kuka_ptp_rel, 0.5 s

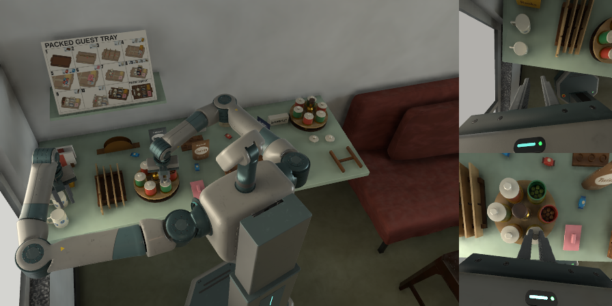R joints 88 0 -93 105 -101 93 -52, 488 113 103, 17 -6 -98, -38 -92 -1, 16. L joints 112 79 -98 108 98 -101 30, 484 521 239, 0 0 -100, 0 -100 0, 30. Torso joints 656. Base. Camera -576 509 1558, 54 -38 -75, -54 -84 4

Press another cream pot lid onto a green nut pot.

R: PTP_REL {A1 -0.03, A2 0.08, A3 -0.04, A4 0.33, A5 -0.10, A6 0.02, A7 0.25}
R: GRIP(8.0)
L: PTP_REL {A1 0.09, A2 0.13, A3 0.05, A4 0.25, A5 0.02, A6 -0.07, A7 0.13}
